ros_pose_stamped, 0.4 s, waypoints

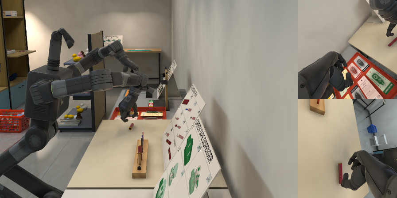R 471 -83 48, 3 30 -95, -67 -70 -24, 17, tips 17 24 106, 17 70 107, 6 43 74, -10 40 66, -22 39 59. L 458 221 203, 0 0 -100, -96 26 0, 10, tips 17 -29 106, 18 -65 108, 6 -43 74, -10 -40 66, -21 -39 60. Base. Camera 643 -1954 582, -4 97 -22, 100 4 -1
right_pose: {position: {x: 0.4712, y: -0.0828, z: 0.0481}, orientation: {x: -0.922, y: 0.357, z: 0.041, w: 0.148}}
right_gripper: {position: 0.0175}
right_thumb: {thumb_x: 0.0170, thumb_y: 0.0241, thumb_z: 0.1062}
right_index: {index_x: 0.0170, index_y: 0.0699, index_z: 0.1074}
right_middle: {middle_x: 0.0064, middle_y: 0.0433, middle_z: 0.0740}
right_ring: {ring_x: -0.0103, ring_y: 0.0398, ring_z: 0.0660}
right_little: {little_x: -0.0216, little_y: 0.0392, little_z: 0.0594}
left_pose: {position: {x: 0.4580, y: 0.2210, z: 0.2032}, orientation: {x: 0.607, y: -0.795, z: 0.000, w: 0.001}}
left_gripper: {position: 0.0102}
left_thumb: {thumb_x: 0.0173, thumb_y: -0.0290, thumb_z: 0.1061}
left_index: {index_x: 0.0175, index_y: -0.0652, index_z: 0.1076}
left_middle: {middle_x: 0.0061, middle_y: -0.0433, middle_z: 0.0742}
left_ring: {ring_x: -0.0097, ring_y: -0.0404, ring_z: 0.0663}
left_little: {little_x: -0.0214, little_y: -0.0391, little_z: 0.0598}
base: {forward: 0.0000, left: 0.0000, turn_left: 0.000}

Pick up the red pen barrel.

right_pose: {position: {x: 0.4730, y: -0.0825, z: 0.0484}, orientation: {x: -0.710, y: 0.687, z: 0.098, w: 0.121}}
right_gripper: {position: 0.0182}
right_thumb: {thumb_x: 0.0169, thumb_y: 0.0240, thumb_z: 0.1061}
right_index: {index_x: 0.0171, index_y: 0.0694, index_z: 0.1075}
right_middle: {middle_x: 0.0064, middle_y: 0.0434, middle_z: 0.0734}
right_ring: {ring_x: -0.0099, ring_y: 0.0398, ring_z: 0.0656}
right_little: {little_x: -0.0214, little_y: 0.0393, little_z: 0.0591}
left_pose: {position: {x: 0.4579, y: 0.2208, z: 0.2035}, orientation: {x: 0.607, y: -0.795, z: 0.000, w: 0.001}}
left_gripper: {position: 0.0100}
left_thumb: {thumb_x: 0.0172, thumb_y: -0.0289, thumb_z: 0.1062}
left_index: {index_x: 0.0174, index_y: -0.0653, index_z: 0.1076}
left_middle: {middle_x: 0.0061, middle_y: -0.0432, middle_z: 0.0743}
left_ring: {ring_x: -0.0097, ring_y: -0.0404, ring_z: 0.0664}
left_little: {little_x: -0.0212, little_y: -0.0384, little_z: 0.0595}
base: {forward: 0.0000, left: -0.0001, turn_left: 0.000}
